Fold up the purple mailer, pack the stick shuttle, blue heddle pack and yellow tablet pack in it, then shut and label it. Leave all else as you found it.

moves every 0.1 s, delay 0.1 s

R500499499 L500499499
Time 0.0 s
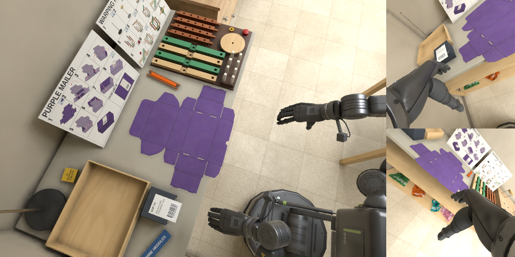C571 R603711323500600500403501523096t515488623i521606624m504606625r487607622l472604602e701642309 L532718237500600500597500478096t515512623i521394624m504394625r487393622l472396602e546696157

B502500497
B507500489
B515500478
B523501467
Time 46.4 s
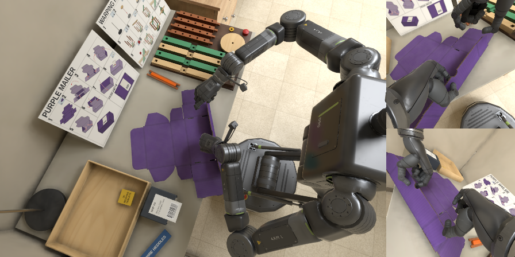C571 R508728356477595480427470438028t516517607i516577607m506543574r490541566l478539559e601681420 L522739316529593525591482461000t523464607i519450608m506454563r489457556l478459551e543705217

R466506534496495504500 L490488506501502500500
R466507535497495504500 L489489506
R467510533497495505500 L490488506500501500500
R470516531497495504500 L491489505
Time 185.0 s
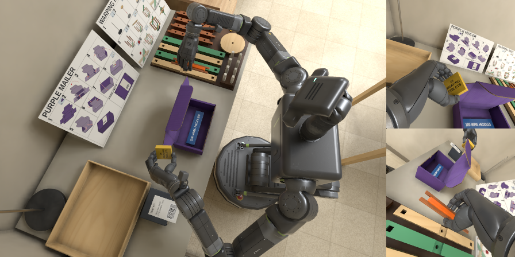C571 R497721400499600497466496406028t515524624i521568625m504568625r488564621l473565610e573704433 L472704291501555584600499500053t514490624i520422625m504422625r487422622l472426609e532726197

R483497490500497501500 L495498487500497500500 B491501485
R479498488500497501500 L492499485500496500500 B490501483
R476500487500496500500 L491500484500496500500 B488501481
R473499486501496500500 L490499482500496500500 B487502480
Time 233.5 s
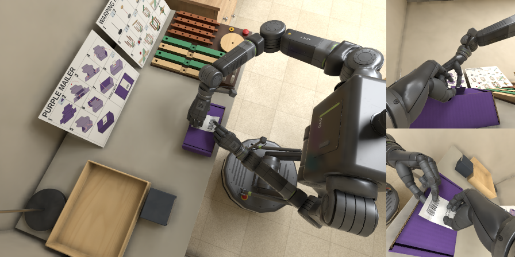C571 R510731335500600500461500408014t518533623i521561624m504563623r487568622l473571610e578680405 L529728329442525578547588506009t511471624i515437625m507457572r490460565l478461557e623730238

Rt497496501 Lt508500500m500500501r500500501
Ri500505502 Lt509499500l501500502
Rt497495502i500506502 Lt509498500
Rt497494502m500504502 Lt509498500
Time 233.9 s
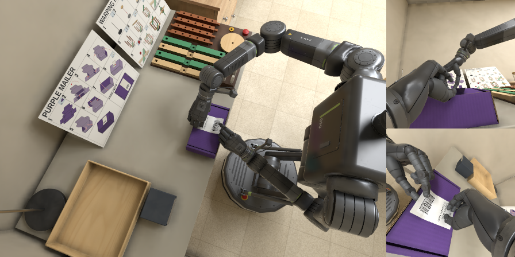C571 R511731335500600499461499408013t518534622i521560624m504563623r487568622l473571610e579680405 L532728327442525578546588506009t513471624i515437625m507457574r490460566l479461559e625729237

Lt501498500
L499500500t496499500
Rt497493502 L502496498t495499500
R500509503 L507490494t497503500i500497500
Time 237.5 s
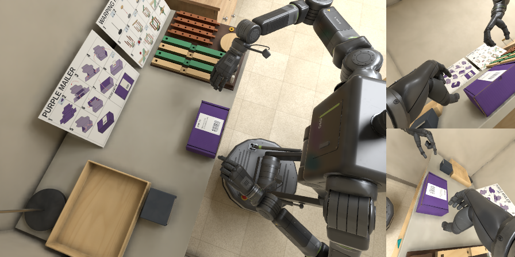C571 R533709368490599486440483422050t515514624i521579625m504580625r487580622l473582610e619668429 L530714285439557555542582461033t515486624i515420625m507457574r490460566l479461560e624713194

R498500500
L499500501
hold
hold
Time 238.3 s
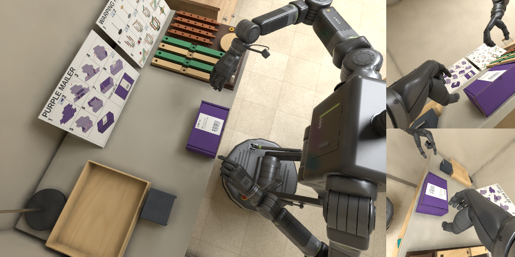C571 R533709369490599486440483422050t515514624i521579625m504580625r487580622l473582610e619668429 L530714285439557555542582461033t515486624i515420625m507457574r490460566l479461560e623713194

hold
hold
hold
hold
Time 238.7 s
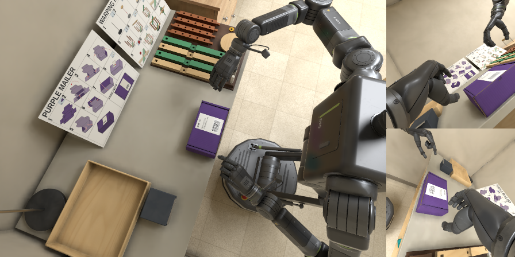C571 R533709369490599486440483422050t515514624i521579625m504580625r487580622l473582610e619668429 L530714285439557555542582461033t515486624i515420625m507457574r490460566l479461560e623713194

done
